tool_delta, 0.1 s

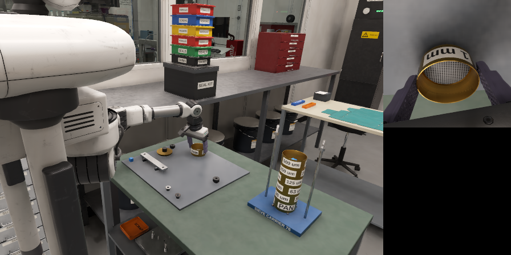R 54 557 1139, 15 97 21, -81 0 59, 76. Base. Camera 1440, 1 37 93, 100 -4 0

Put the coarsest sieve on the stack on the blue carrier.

R500500499500500500491
